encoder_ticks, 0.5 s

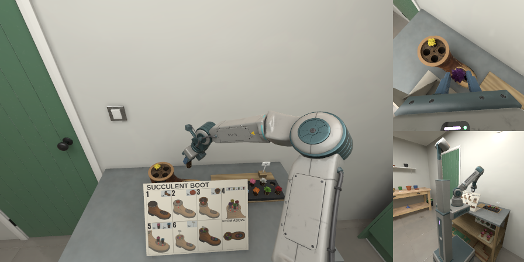R joints 35 45 64 104 130 -34 7, 627 152 263, 35 32 -88, 67 -74 0, 38. Torso joints 592. Base. Camera 13 146 823, 83 -4 -55, -5 -100 0
2451,2558,2781,3233,3532,1664,2124,38,592,0,0,2048

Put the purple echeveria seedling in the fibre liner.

2236,2560,2715,3160,3500,1649,2250,32,593,0,0,2048
